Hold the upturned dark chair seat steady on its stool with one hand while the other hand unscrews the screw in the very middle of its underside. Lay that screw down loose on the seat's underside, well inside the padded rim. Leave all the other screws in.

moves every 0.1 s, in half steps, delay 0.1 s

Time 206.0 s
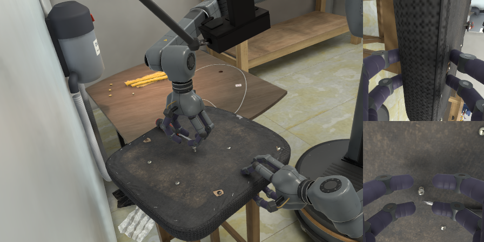C533 R486655457496600491413501549024t522478656i522521656m478521656r478478656e529578560 L532676429445542572474409533063t522545675i522463675m478464675r478545675e665623414

R502502496 Li501543485m501543482r501451485
Li501543484m501543482r501451485
Li501543484m501543482r502451485
R500502500 Lt499471493i502538487m502539485r502455487
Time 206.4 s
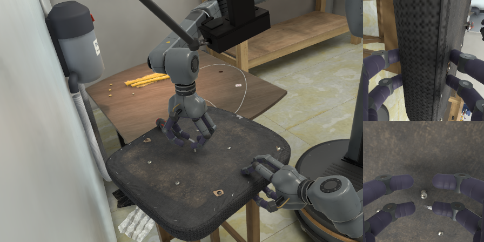C533 R486656456495599491410500544024t522478656i522521656m478521656r478478656e529578560 L532676429445542572474409533063t522545675i522463675m478464675r478545675e665623414

R498520500 L500502500498500500500t499478496i502529492m502530490r502464492
R498536500 L500500500500500500500t499485498i502520496m502522494r502473496
R498536500 Lt500490498i502513498m502514496r502481497
R498526500 Lt500493499i502509499m502510497r502484498
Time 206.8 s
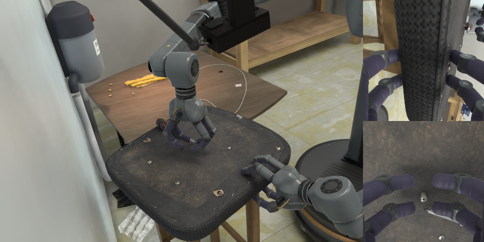C533 R486660456495600491410500544024t522478656i522521656m478521656r478478656e529580559 L532676429445541573474409532064t522546675i522463675m478463675r478546676e665623415

R500518500 Lt500495500i502506500m502508498r502487499
R500512500 Lt500496500i502504500m502506499r502490500
Lt500497500i501503500m502505499r502491500
Lt500498500i501504500m502505499r501492500
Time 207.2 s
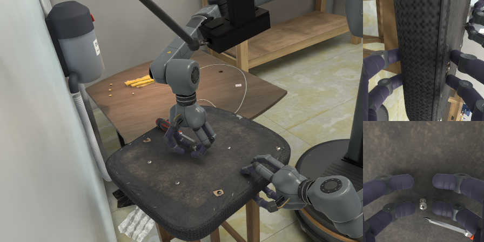C533 R486664456495599491410500544024t522478656i522521656m478521656r478478656e529581558 L532675429445542572474409533066t522547675i522461676m478462675r478546676e665623414

Rt500506500i500496500m500496500r500505500 Li501504499m501504499r501492499
Rt500507500i500495500m500495500 Lt500498500i501503499m501504499r501493499
Ri500495500m500495500r500506500 Li501503499m501503499r501493499
Rt500503500i500495500m500495500r500506500 Lt500499500i501502500m501503500r501494500
